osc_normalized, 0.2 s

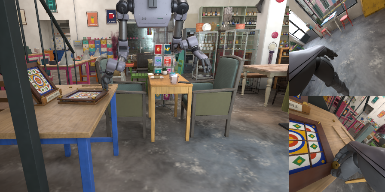R 172 -372 834, 0 0 -100, -83 -55 0, 24, tips 14 27 124, 22 65 126, 5 66 126, -12 43 56, -28 40 51. L 280 320 983, 0 0 -100, -86 -50 0, 96, tips 15 12 123, 26 -105 124, 5 -106 125, -16 -106 122, -40 -102 103. Base. Camera 1579 -94 1162, -96 2 -27, 2 100 -1

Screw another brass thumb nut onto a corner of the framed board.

[-0.001, -0.002, 0.016, 0.001, 0.000, 0.352, 0.38, 0.000, -0.024, 0.000, 0.004, 0.031, -0.002, 0.000, 0.028, 0.001, -0.001, -0.003, 0.009, -0.001, -0.003, 0.006, 0.000, 0.000, 0.000, 0.000, 0.000, 0.000, -1.00, 0.000, 0.000, 0.000, 0.000, 0.000, 0.000, 0.000, 0.000, 0.000, 0.000, 0.000, 0.000, 0.000, 0.000, 0.000, 0.000, 0.000, 0.000]
